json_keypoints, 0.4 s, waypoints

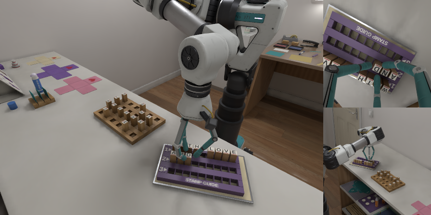R 605 56 66, 1 0 -100, 39 -92 1, 27, tips 0 -20 199, 17 10 200, -17 10 200. Base. Camera 950 221 477, -66 -51 -56, -61 79 0
{"arm": {"points": [603.7, 56.2, 186.0, 595.9, 77.4, 65.9, 614.2, 34.6, 66.2], "thumb": [0.0, -19.8, 199.4], "index": [17.4, 9.7, 199.8], "middle": [-16.7, 9.7, 199.5]}, "base": [0.0, 0.0, 0.000]}

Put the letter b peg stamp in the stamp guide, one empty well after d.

{"arm": {"points": [586.6, 14.9, 213.0, 571.8, 31.8, 92.8, 603.3, -3.0, 93.2], "index": [17.6, 9.9, 199.9], "middle": [-16.4, 10.2, 199.8]}, "base": [0.0, 0.1, 0.000]}
